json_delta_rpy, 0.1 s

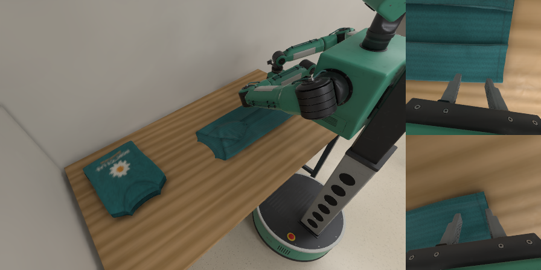R 542 -240 48, -1 0 -100, -15 -99 0, 45. L 345 -196 80, 2 2 -100, -16 -99 -2, 45. Base. Camera -154 871 884, 57 -41 -72, -62 -78 -5

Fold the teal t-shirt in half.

{"right": {"position": {"x": -0.1, "y": -0.4, "z": -3.8}, "rotation": {"roll": 0.0, "pitch": 0.1, "yaw": 2.5}}, "left": {"position": {"x": 0.0, "y": -12.3, "z": -8.8}, "rotation": {"roll": -0.4, "pitch": 0.3, "yaw": 2.6}}}
